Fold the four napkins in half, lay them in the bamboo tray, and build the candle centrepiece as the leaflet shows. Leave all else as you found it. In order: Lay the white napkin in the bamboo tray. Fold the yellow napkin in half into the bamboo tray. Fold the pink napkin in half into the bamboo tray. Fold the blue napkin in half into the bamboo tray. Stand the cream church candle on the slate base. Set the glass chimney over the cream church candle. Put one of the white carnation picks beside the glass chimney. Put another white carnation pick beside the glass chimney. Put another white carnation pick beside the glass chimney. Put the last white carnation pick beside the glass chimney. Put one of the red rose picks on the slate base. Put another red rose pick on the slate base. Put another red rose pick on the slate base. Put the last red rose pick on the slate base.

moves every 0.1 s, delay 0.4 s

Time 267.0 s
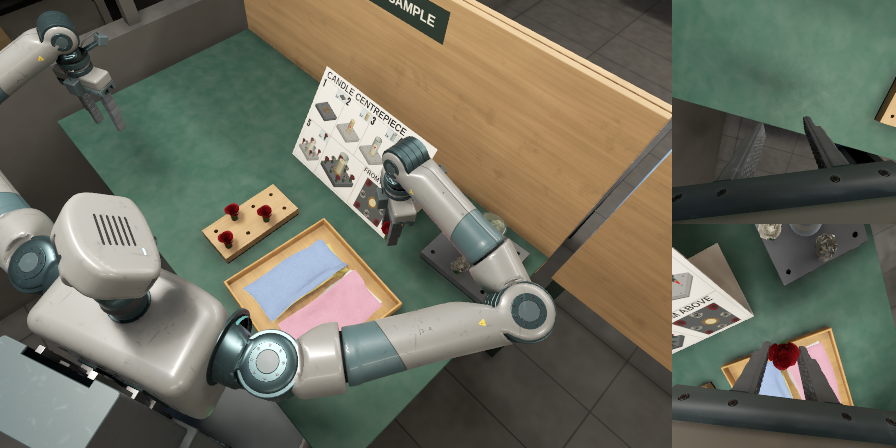C557 R534725391499600500514500401044e580680322 L352712468500600500592500461061e288677423

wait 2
R514500492501499500500
R529499485501497500500
R542499479500497500500
R546499478500497500500
R546499479500497500500
R546499481500497500500
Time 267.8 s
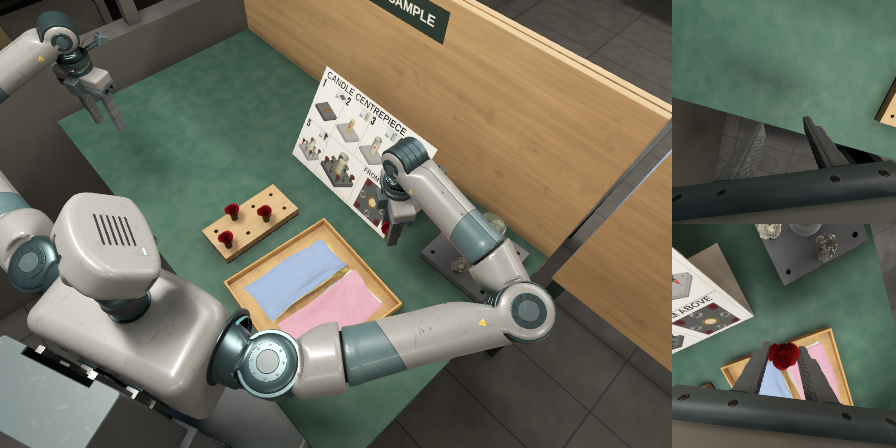C557 R536726390500600500515500401044e581681318 L352712468500600500592500461061e288677423

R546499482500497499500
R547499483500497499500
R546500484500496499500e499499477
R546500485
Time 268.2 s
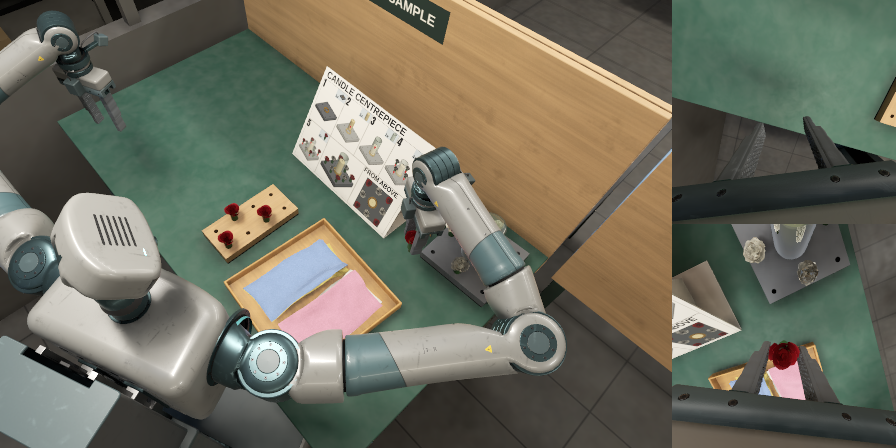C557 R552725383499600501519501402044e582683306 L353712468500600500592500461061e288677423

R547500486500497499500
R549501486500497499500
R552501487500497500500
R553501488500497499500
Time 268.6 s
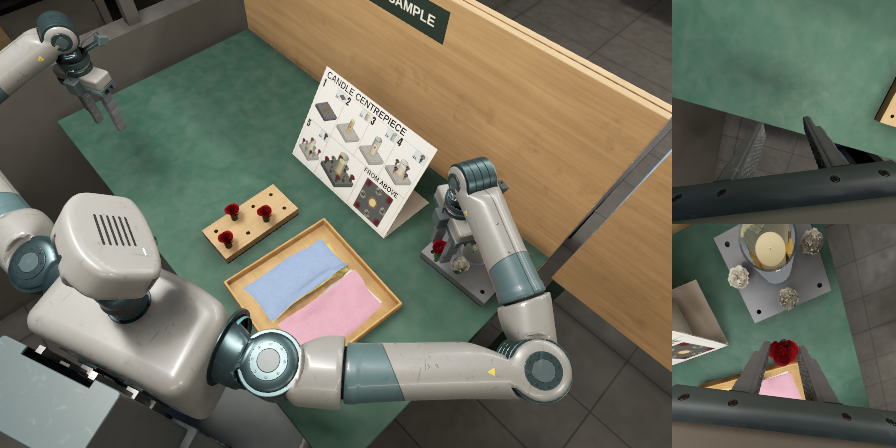C557 R566725378499600500522501403044e582684299 L353712468500600500592500461061e288677423

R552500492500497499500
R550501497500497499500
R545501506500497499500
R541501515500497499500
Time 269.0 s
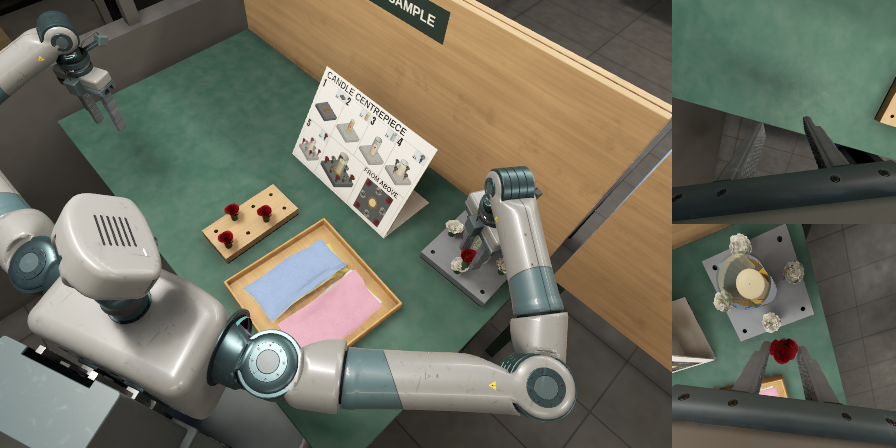C557 R582725374499600500526501403044e582684293 L353712468500600500592500461061e288677423

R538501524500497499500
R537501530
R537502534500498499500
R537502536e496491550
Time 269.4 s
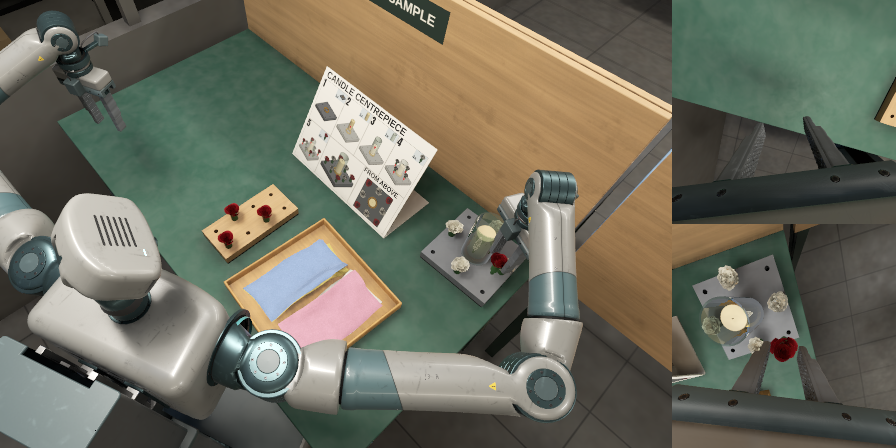C557 R601725373499600500530501405044e582685296 L353712468500600500592500461061e288677423

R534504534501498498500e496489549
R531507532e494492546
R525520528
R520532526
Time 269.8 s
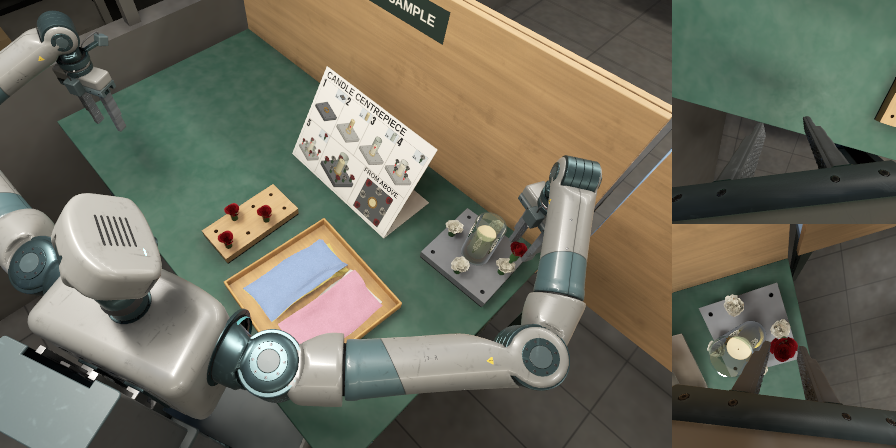C557 R613725381498600500532501405044e582683307 L353712468500600500592500461061e288677423

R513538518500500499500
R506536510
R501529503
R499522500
